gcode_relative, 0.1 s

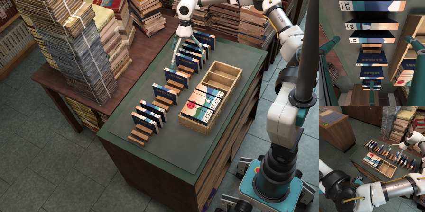R 655 -260 137, 0 29 -96, -87 48 14, 175, tips 0 -109 191, 95 55 191, -95 55 191. Base. Camera -18 717 1397, 40 -42 -81, -84 -52 -15

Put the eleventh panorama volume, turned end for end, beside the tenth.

G91 G1 X-0.5 Y0.4 Z-5.4 A0.0 B0.0 C0.0 S174.4
M100 (thumb) 0.0 5.0 4.1
M100 (index) -5.0 -2.9 3.9
M100 (middle) 3.8 -2.1 3.7
